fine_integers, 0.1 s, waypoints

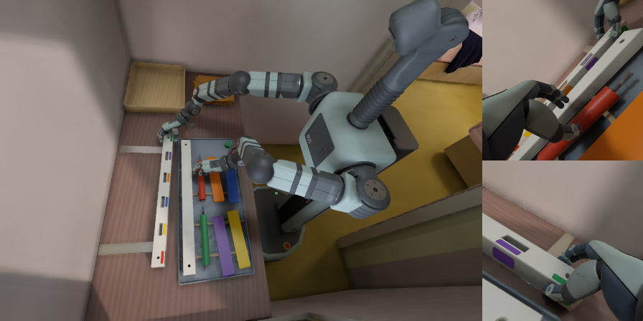R 649 -246 813, 12 46 -88, 99 1 14, 39, tips 14 13 104, 20 65 105, 5 63 105, -8 36 47. L 495 -66 845, 32 -1 -95, -95 -3 -32, 38, tips 13 -14 104, 20 -65 105, 5 -65 105, -8 -34 56. Base. Camera 546 392 1727, -22 -49 -84, -98 11 19
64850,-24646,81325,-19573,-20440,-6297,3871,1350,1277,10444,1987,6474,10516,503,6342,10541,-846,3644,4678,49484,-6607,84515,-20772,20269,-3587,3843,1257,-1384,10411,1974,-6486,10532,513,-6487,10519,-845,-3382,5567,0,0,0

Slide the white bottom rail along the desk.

64803,-24581,81311,-19549,-20467,-6323,3910,1459,1338,10452,2057,6514,10514,506,6431,10538,-842,3524,4716,49980,-6665,83015,-20849,20351,-3615,4034,1263,-1257,10411,1973,-6605,10532,512,-6558,10472,-843,-3382,5577,-43,72,3
